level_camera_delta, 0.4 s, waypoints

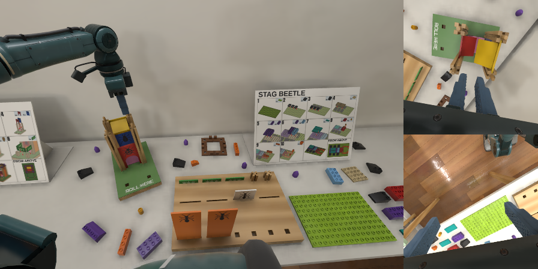R 439 301 44, 0 100 1, -96 -1 27, 110. L -254 322 494, 0 100 -1, -40 1 92, 16. Base. Camera 583, 0 66 75, 100 0 0

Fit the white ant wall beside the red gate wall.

R500500500 L630519436501515500500
